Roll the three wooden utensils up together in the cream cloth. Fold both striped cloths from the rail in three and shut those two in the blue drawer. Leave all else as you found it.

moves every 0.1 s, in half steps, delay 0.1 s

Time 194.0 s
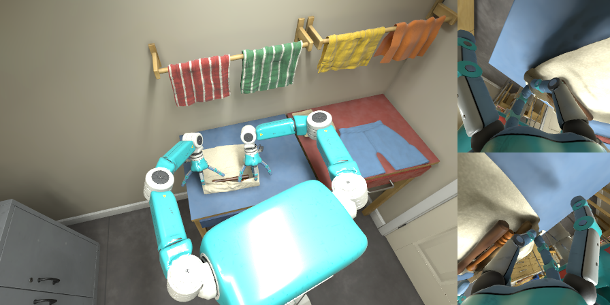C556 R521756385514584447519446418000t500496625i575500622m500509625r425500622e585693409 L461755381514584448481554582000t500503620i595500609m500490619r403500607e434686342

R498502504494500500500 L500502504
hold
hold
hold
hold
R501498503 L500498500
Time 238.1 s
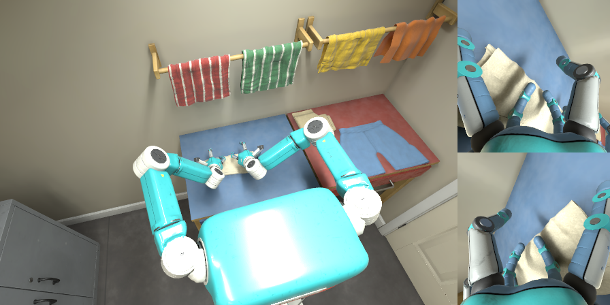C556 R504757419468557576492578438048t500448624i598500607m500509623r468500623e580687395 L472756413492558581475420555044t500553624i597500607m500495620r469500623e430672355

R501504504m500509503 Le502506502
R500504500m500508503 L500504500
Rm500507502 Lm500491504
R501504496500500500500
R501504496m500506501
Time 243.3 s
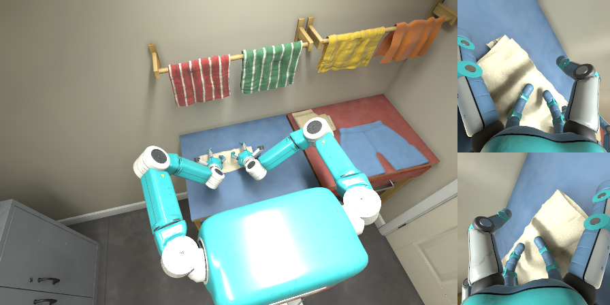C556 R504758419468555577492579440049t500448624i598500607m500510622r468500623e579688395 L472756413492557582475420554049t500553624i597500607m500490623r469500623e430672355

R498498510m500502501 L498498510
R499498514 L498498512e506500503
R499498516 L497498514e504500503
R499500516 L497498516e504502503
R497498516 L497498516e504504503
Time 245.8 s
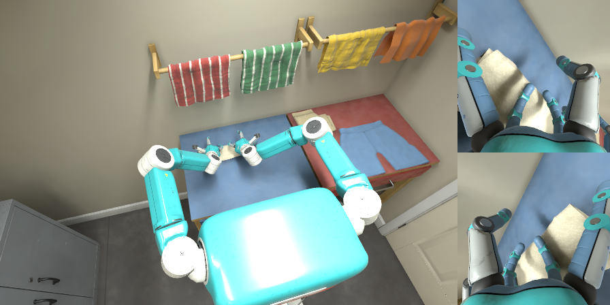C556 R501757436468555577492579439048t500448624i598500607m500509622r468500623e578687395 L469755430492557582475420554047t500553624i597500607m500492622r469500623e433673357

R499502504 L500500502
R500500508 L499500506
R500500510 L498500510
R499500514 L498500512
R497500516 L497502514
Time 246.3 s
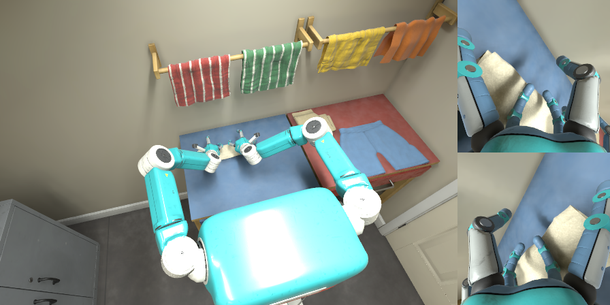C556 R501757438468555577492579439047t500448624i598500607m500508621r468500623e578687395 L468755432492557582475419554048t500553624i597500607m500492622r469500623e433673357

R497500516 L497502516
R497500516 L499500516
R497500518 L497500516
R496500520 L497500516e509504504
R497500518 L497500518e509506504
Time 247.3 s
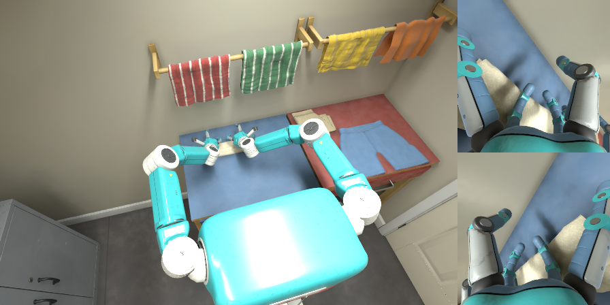C556 R499757448468555577492579440046t500448624i598500607m500508621r468500623e576688394 L467755441492557582475420554047t500553624i597500607m500492621r469500623e436675358

R497498516e493500497 L497500514
R497498516e494502497 L497500516
R497500518e494504497 L497500518
R497500518e493504497 L497500518
R497498516e494506497 L497500516
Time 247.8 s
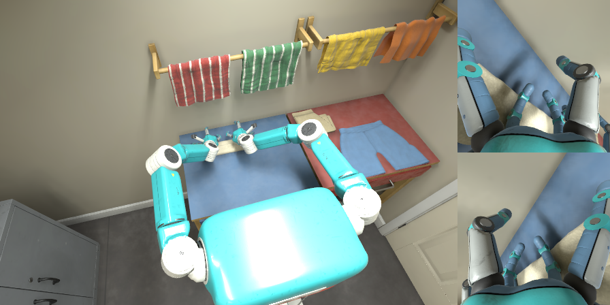C556 R498757453468555577492579439048t500448624i598500607m500509622r468500623e574689394 L466755446492557582475420554048t500553624i597500607m500492622r469500623e438676359

R497496514e492508499 L497498514
R497498514e494504497 L498500512
R498498512e494500497 L498500510
R499498508 L499500508
hold
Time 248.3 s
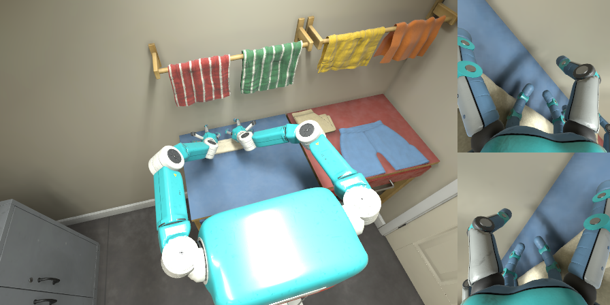C556 R497757456468556577492579439049t500448624i598500607m500510622r468500623e572689393 L465755449492557582475420554049t500553624i597500607m500491622r469500623e440677359

hold
hold
hold
hold
R500494500 L500494498
R500488498 L500490498
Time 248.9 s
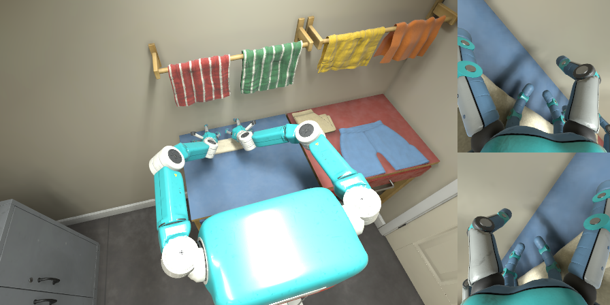C556 R497757456468555577492579440049t500448624i598500607m500510622r468500623e572689393 L465755450492557582475420554049t500553624i597500607m500491622r469500623e441678359

R500480498 L500482498
R500476498 L501476496
R501478496 L501476496
R501482492 L501480494
R504486480 L504486480
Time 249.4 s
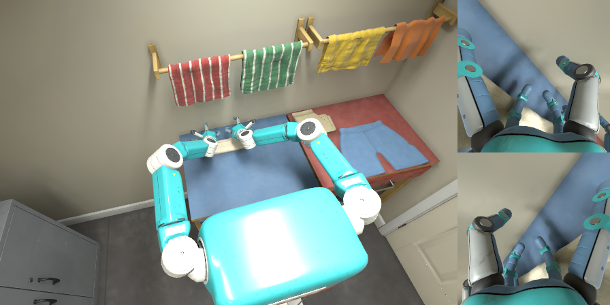C556 R497754456468555577492579440050t500448624i598500607m500511623r468500623e573687394 L465752449492557582476419554051t500553624i597500607m500489623r469500623e439675359

R507490461 L507490463e485480495
R511492439 L511492443
R514494427 L513492431e478476490
R514498427 L513496431e479480490
R511496439e509490504 L511496441e481486492
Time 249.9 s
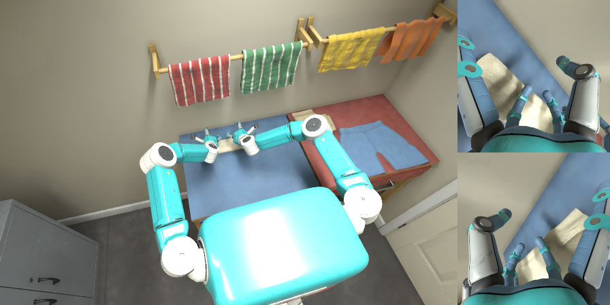C556 R499752444468555577492579440050t500448624i598500607m500511623r468500623e578683395 L467750438492557582476419554051t500553624i597500607m500488623r469500623e435669357

R507498461 L507498461e491496496
R504500480 L504498480
R502506490 L502506490
R501510492 L503510493
R501512494 L501512492
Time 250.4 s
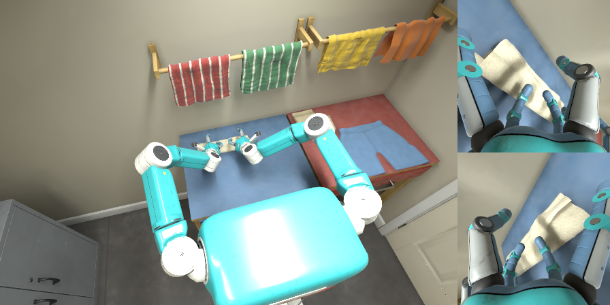C556 R501752435468555577492579440050t500448624i598500607m500511623r468500623e579683395 L469750429492557582475419554051t500553624i597500607m500488623r469500623e432668356

R501514494 L501514494
R501516496 L501516496
R501518496 L500514498
R501514496 L501512496
R500508498 L501508496
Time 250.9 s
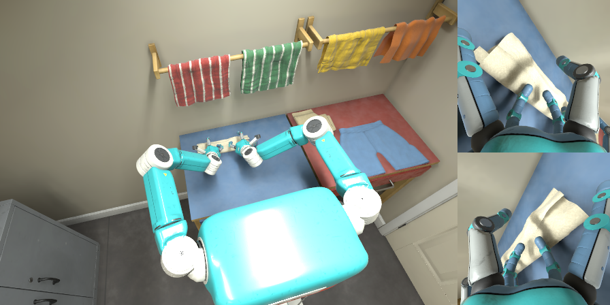C556 R501757434468555577492579440050t500448624i598500607m500511623r468500623e579686395 L469755428492557582475419554051t500553624i597500607m500488623r469500623e432672356

L500504498
hold
hold
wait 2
R500500500 L500498500
R500500502 L500498502
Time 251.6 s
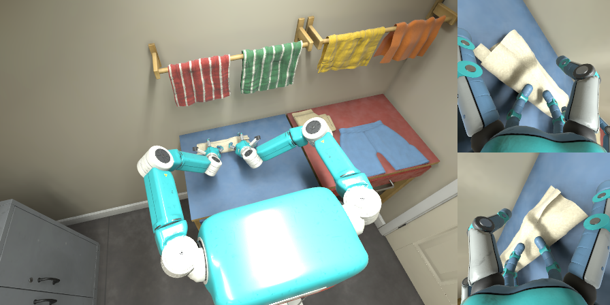C556 R501758434468555577492579440050t500448624i598500607m500511623r468500623e578687395 L469756428492557582475419554051t500553624i597500607m500489623r469500623e432673357

R500500502 L499500504e507502503
R499500506 L499500506e509500504
R500498508 L499498508
R500496510 L498496510
R498496512 L498496510
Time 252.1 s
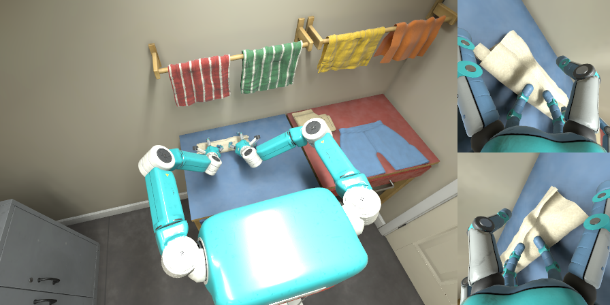C556 R501759435468555577492579440048t500448624i598500607m500509622r468500623e578688395 L469757430492557582476419554049t500553624i597500607m500490622r469500623e433673357

R497496514e492496499 L497496514
R497494516 L497496516
R497494518 L497494518
R496494520 L497494518
R496494520 L497494518
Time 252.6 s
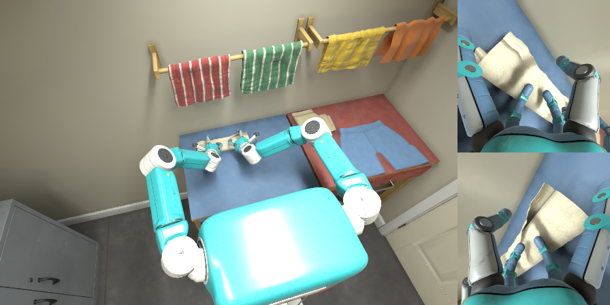C556 R500758440468555577492579440048t500448624i598500607m500510622r468500623e577687395 L468756434492557582476420554050t500553624i597500607m500490622r469500623e434674357

R496494520 L497496518
R497496518 L497496518
R497496516 L499496516
R497496516 L499496516
R497496516 L497496516e511502504
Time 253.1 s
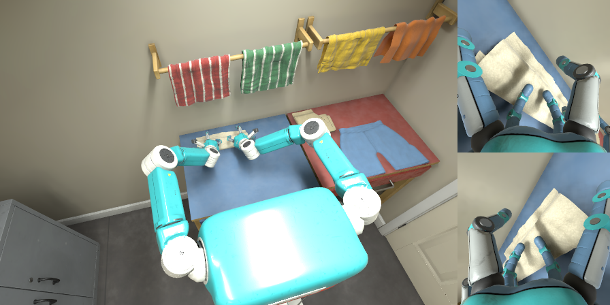C556 R499757445468555577492579440049t500448624i598500607m500510622r468500623e577688395 L467756439492557582475420554050t500553624i597500607m500490622r469500623e435675358

R497496516 L497498516
R497496516 L497496516
R497496516 L497498514
R497496516e490500498 L497498516
R497498516e488502498 L497498516
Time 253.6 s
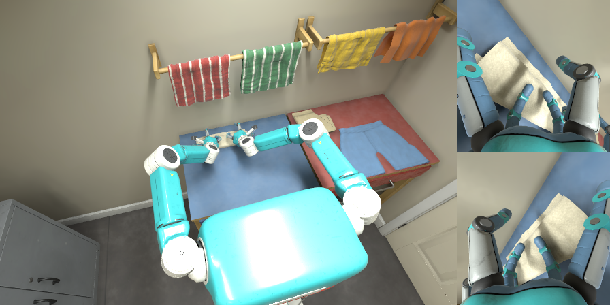C556 R498757450468555577492579440049t500448624i598500607m500510622r468500623e575688394 L466755443492557582475419554049t500553624i597500607m500490622r469500623e437675358

R497498518e493502497 L497498516
R497498516e494502497 L497498516
R497498516e494504497 L497498516
R497498518e493506497 L497500514
R499498518e493504497 L497500516
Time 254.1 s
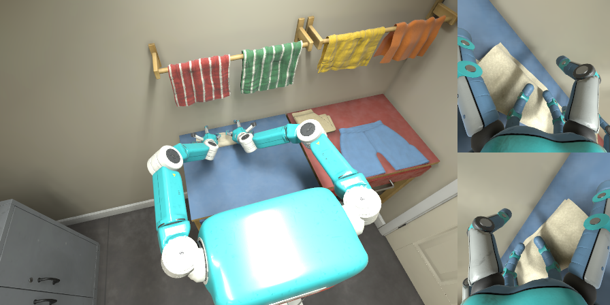C556 R497757454468555577492579440048t500448624i598500607m500509622r468500623e573689394 L465755448492557582475420554048t500553624i597500607m500491622r469500623e439677359

R499498514 L497500514m500496502
R498498512 L498500512m500492504
R498498510 L498500510m500491504
R499498508 L501500506m500490504
L502502502
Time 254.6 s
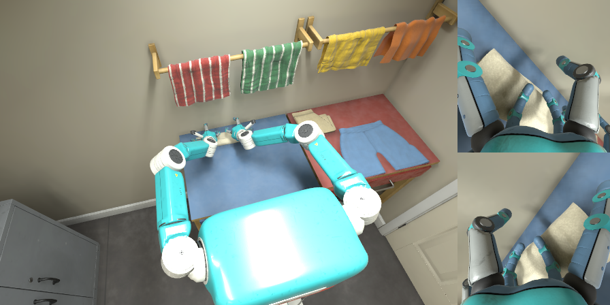C556 R497757458468555577492579440048t500448624i598500607m500509622r468500623e571689393 L465755452492557582476419554049t500553624i597500607m500490623r469500623e441678360

hold
Lm500492502
Lm500493502
L501500496m500494501
R500492498500500502500 L501496496
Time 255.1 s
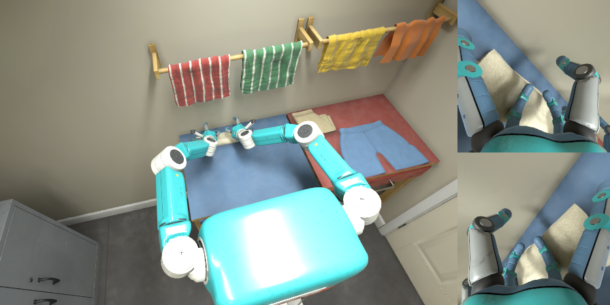C556 R497757459468555577492579440049t500448624i598500607m500510622r468500623e571690393 L465755452492557582475419554050t500553624i597500607m500490623r469500623e442679360

R500486498 L501492496m500493502
R500482498 L501486496
R501482494 L501484492m500498501
R504486478 L506486481m500501500
R507492463 L508490469m500503499e487482495
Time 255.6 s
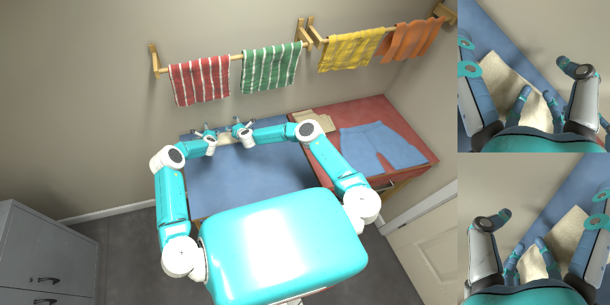C556 R497755458468555577492579439050t500448624i598500607m500511623r468500623e572688393 L465753451492557581475420554055t500553624i597500607m500485624r469500623e441677359

R509496451 L508492457e485478495
R510496447e515488505 L509496453e481482494
R507498461e510490502 L507496465m500501500e484490497
R504500478 L504500480e491498496
R502508490500500498500 L500506490e498504500
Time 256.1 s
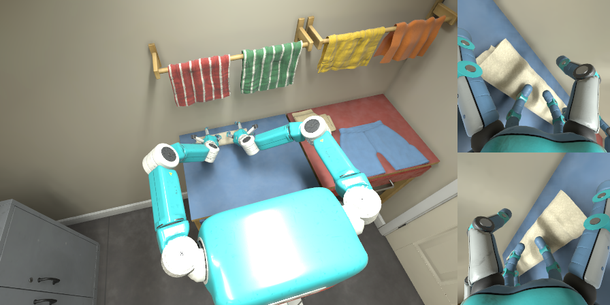C556 R499754447467555577491579440050t500448624i598500607m500511623r468500623e576685395 L467752442492557582475419554052t500553624i597500607m500488623r469500623e437672358

R501510494 L501510492
R501512494 L501512494
R501512494 L501512494
R501512496 L500508498
R500508498 L500506498
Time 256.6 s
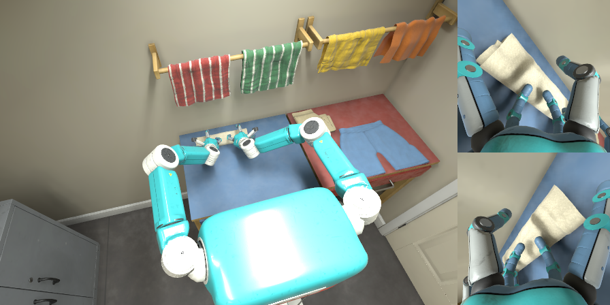C556 R499757446468555577492579440050t500448624i598500607m500511623r468500623e576687395 L467755440492557582475419554051t500553624i597500607m500488623r469500623e436674358

hold
hold
hold
R500498500 L500498500
hold
R500500502 L500500502
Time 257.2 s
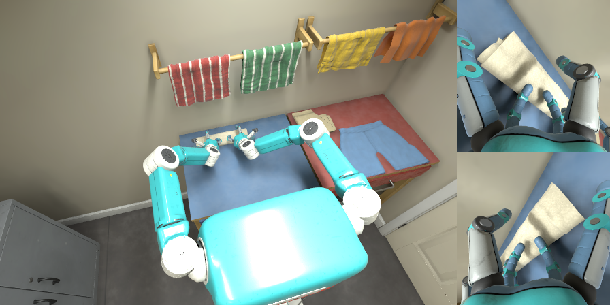C556 R499758446468555577492579440050t500448624i598500607m500511623r468500623e576688394 L467756440492557582475419554051t500553624i597500607m500489623r469500623e436676358

R501500504 L499500504
R499498508 L499498508
R498496510 L500496510
R497496514 L500496512
R497494516 L497496514
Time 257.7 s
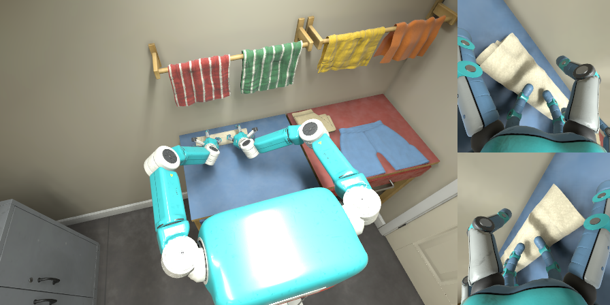C556 R499759447468555577492579440049t500448624i598500607m500510622r468500623e575689394 L467757442492557582475419554050t500553624i597500607m500490623r469500623e437676358

R497494518 L497494518
R496494520 L496494520e510502502
R496494520 L497496518e512502502
R497494518 L497496518e510504502
R497496516 L497496516e510504502
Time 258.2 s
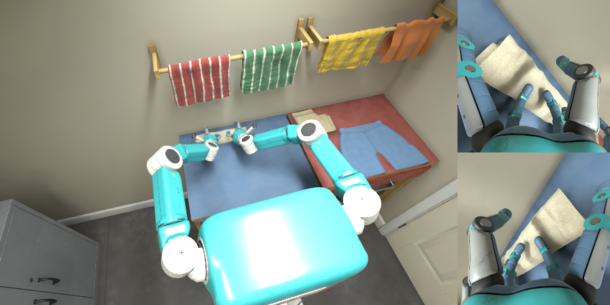C556 R498758453468555577492579440049t500448624i598500607m500510622r468500623e574689394 L466756447492557582475420554050t500553624i597500607m500490623r469500623e439677359

R497496516 L497496516
R497496516 L497496516
R497496514 L497498514
R498496512 L497498514
R498496512 L498498512
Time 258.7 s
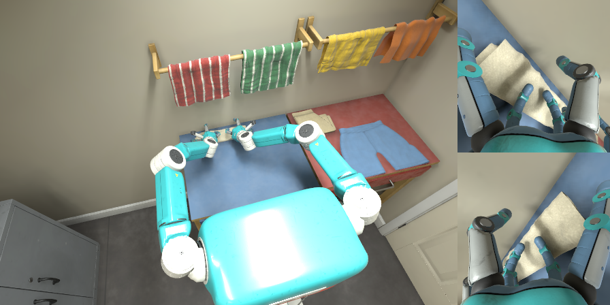C556 R497757457468555577492579440050t500448624i598500607m500511623r468500623e572690393 L465756451492557582475420554050t500553624i597500607m500490623r469500623e442678360

R498498510 L499498508
R499498506 L499498506
hold
hold
hold
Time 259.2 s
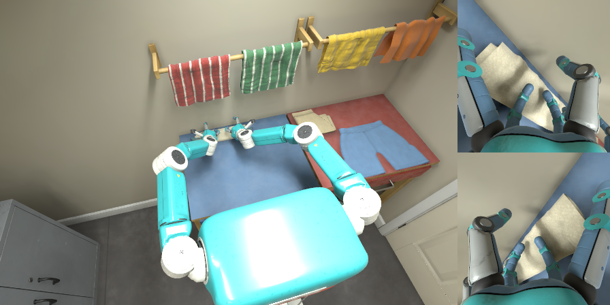C556 R497757459468555577492579440049t500448624i598500607m500511622r468500623e571691393 L464756454492557582476419554049t500553624i597500607m500491622r469500623e443680360

E500492
E501468
E502435
E503404
E503386
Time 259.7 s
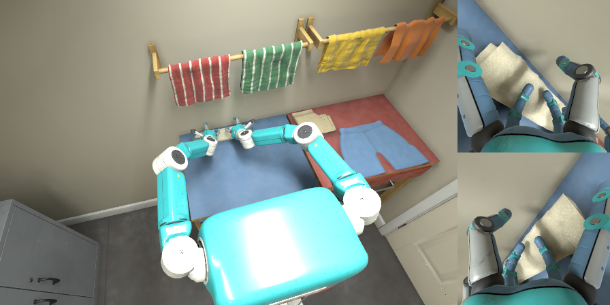C556 R497757459468555577492579440049t500448624i598500607m500511622r468500623e571691393 L464756454492557582476420554049t500553624i597500607m500491622r469500623e443680360

E503385
E502403
E501435
hold
hold
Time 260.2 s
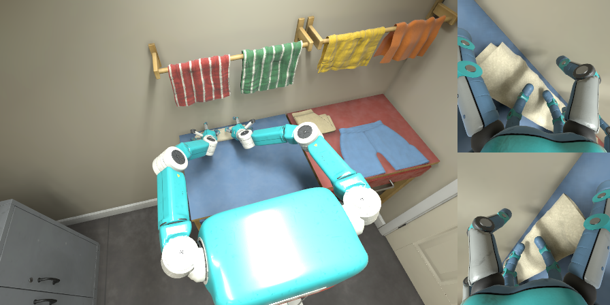C556 R497757459468555577492579440049t500448624i598500607m500511622r468500623e571691393 L464756454492557582475420554049t500553624i597500607m500491622r469500623e443680360

hold
hold
hold
hold
R500492498e496492501 L500492500
R500486498 L500486498
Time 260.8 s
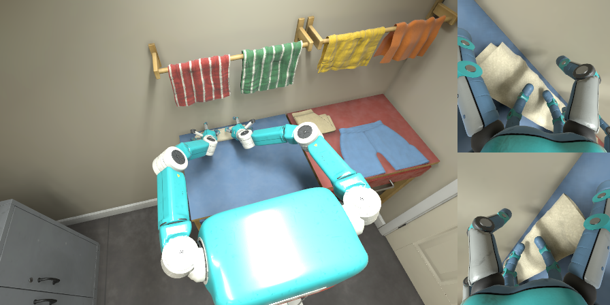C556 R497757459468555577492579440049t500448624i598500607m500511622r468500623e571691393 L464756454492557582475420554049t500553624i597500607m500491622r469500623e443680360

R501480496 L501480496
R503474495 L501474494
R503468495 L501470494e498472498
R504466493500502498500 L499466494500502502500
R511464494499502494500 L495466493499502506500
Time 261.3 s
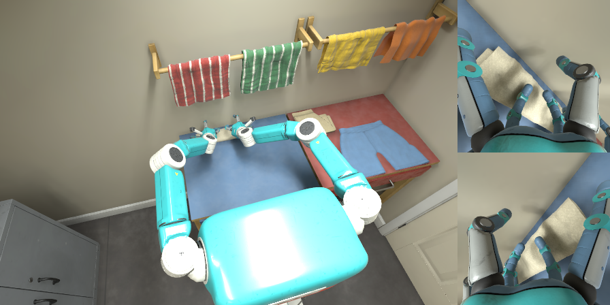C556 R497752459468555577492580440050t500448624i598500607m500511623r468500623e572686393 L465750453492557582476419554051t500553624i597500607m500489623r469500623e442675360

R523462497500502490500 L490464490496502507500
R535462497498504487500 L482464488496504507500e476470489
R549462498498504487500e527452506 L474464487496504507500e472472488
R562462498498504487500e540450506 L467464483496504507500e470468486
R575460501500504488500e552452505 L463462482496504507500e465468483
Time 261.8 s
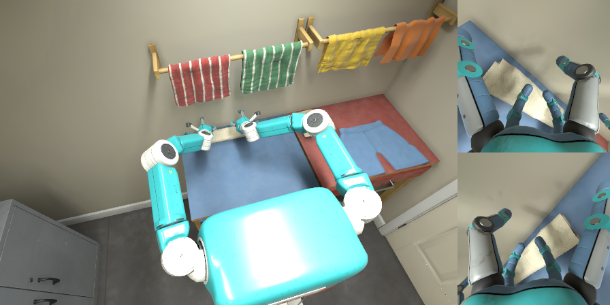C556 R506743458476558578498580440050t500448624i598500607m500511623r468500623e577676395 L460741450490559580483420557051t500553624i597500607m500488623r469500623e438667358

R587460504500504488500e561452502 L455464479496504507500e457472479
R593460505498502487500e567452500 L450464477496502507500e460472477
R593462505498502487500e568456496 L450468477496502507500e458478475
R589466504498504489500e563462491 L453468480496502507500e458482475
R573472503500504492500e551468490 L460474484497502505500
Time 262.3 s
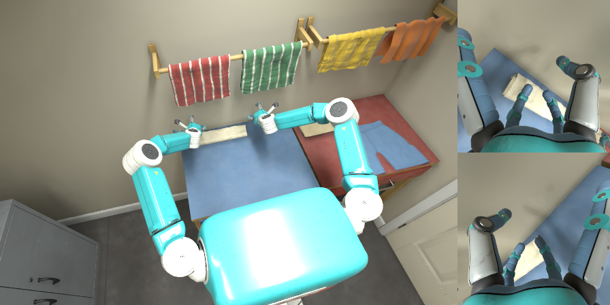C556 R530733460485561578506579439050t500448624i598500607m500511623r468500623e594663395 L447733445488561579490421560051t500553624i597500607m500488623r469500623e427658352

R555478501 L472480488497502504500
R531488500500500498500 L485490493
hold
hold
R498496500
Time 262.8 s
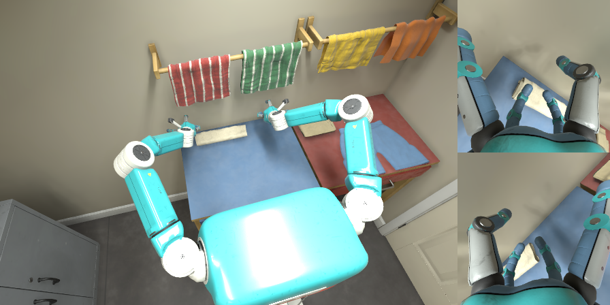C556 R540730460488561578507579439050t500448624i598500607m500511623r468500623e603658393 L442730443488562578492421561051t500553624i597500607m500488623r469500623e422655348

L502496498 B499500501
B490500509
B476500522
L500492490 B466499532
R500490490 B466501533
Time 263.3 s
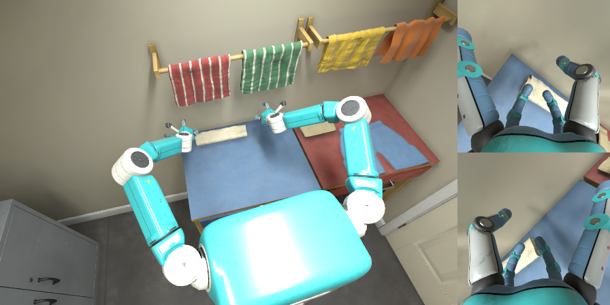C556 R535730455485562577510579439050t500448624i598500607m500511623r468500623e601658391 L439731434485562577490422561051t500553624i597500607m500488623r469500623e423655341

B476502526
hold
R498502506 L496504507
hold
hold
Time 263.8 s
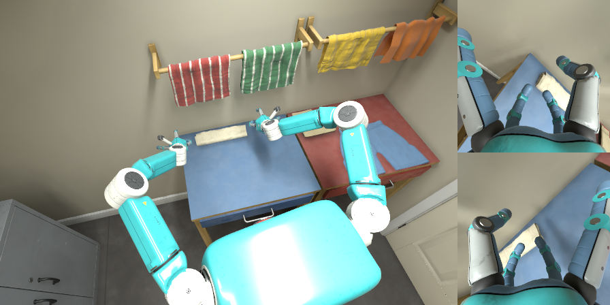C556 R528730447481562576513579440050t500448624i598500607m500511623r468500623e598658386 L433731421481562576486422561051t500553624i597500607m500488623r469500623e423655324

hold
hold
hold
hold
R501496496
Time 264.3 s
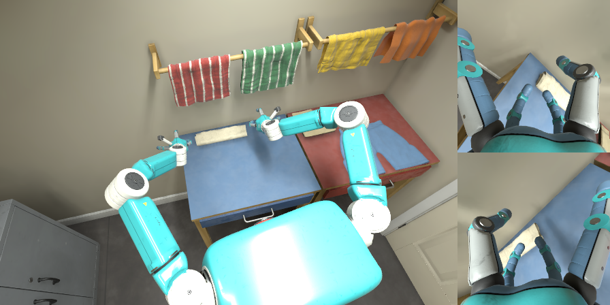C556 R528730447480561576513579440050t500448624i598500607m500511623r468500623e598658386 L433730420481562576487421560051t500553624i597500607m500488623r469500623e423655324

hold
Lt500483500i501500499m500496500r491500501 B500500500
Lr490500501
Lt500484500m500496500r490500501
Lt500489499m500496499r490500501
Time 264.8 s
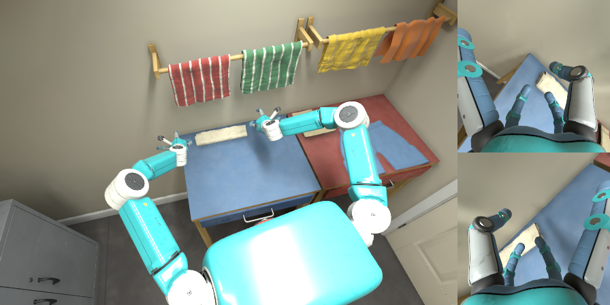C556 R529730446480561577513579440050t500448624i598500607m500511623r468500623e598658386 L433730420481562576487421560039t500539624i598500607m500486623r462500624e423655324

Lm500496499r490500500
Lm500496499r490500500
Lm500495500r490500499
Lm500494500r490500499
R501496498 Lm500494501r490500499
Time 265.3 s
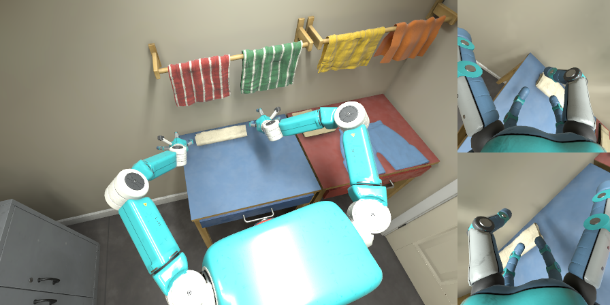C556 R528730446480561576513579440050t500448624i598500607m500511623r468500623e598658386 L433730420481562576487421560037t500530623i598500607m500480622r448500624e423655324

Lm500493501r490500498
Lm500493501r490500498
Lr490500498
hold
Rt500517500i500500499m500504500r491500501 Lr494500499
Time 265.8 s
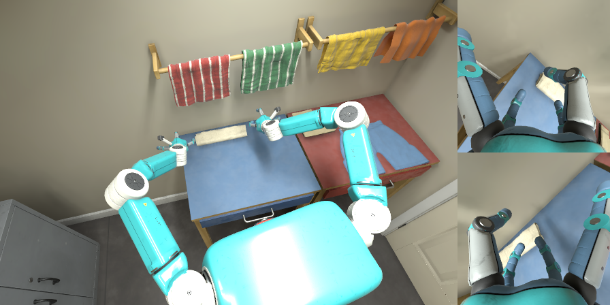C556 R528730446480561576513579440050t500448624i598500607m500511623r468500623e598658386 L433730420481562576487421560045t500530623i598500607m500471623r433500622e423655324

Rr490500501 Lr495500499
Rt500515500m500504500r490500501 Lr495500499
Rt500511499m500504499r490500501 Lr495500499
Ri503500498m500504499r490500500 Lr496500499
Ri503500498m500504499r490500500 Lr496500499
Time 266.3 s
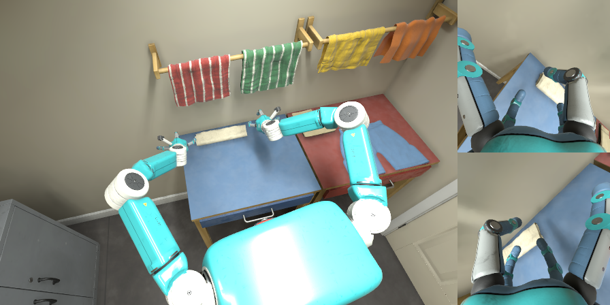C556 R528730446480561576513579440035t500468623i595500609m500516622r456500625e598658386 L433730420481562576487421560046t500530623i598500607m500471623r425500621e423655324

Rt500501500i503500498m500506500r490500499 Lr496500498
Rm500506501r490500499 Lr496500498
Rm500507501r490500499 Lr496500499
Rm500507501r490500498
Rm500507501r490500498 Lr498500499
